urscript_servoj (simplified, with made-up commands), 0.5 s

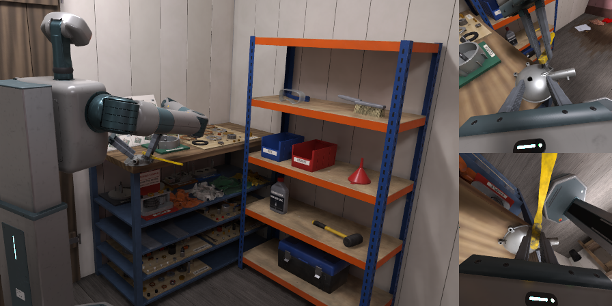R joints 76 4 -77 67 -82 95 -45, 581 95 914, -38 20 -90, -89 -35 30, 21. L joints 89 64 -117 128 -139 23 38, 555 187 905, 47 -60 -65, -79 -62 0, 58. Torso joints 710. Base. Camera -823 -1152 1470, 84 47 -28, 50 -86 4
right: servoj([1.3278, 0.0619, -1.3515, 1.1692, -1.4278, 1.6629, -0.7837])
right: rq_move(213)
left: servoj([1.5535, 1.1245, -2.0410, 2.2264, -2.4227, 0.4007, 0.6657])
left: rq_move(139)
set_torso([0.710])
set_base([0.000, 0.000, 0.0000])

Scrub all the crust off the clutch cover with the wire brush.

right: servoj([1.3360, 0.0844, -1.3309, 1.2534, -1.4609, 1.6053, -0.8393])
right: rq_move(254)
left: servoj([1.5409, 1.1073, -2.0434, 2.2148, -2.4220, 0.4155, 0.6773])
left: rq_move(140)
set_torso([0.709])
set_base([0.000, 0.000, -0.0005])
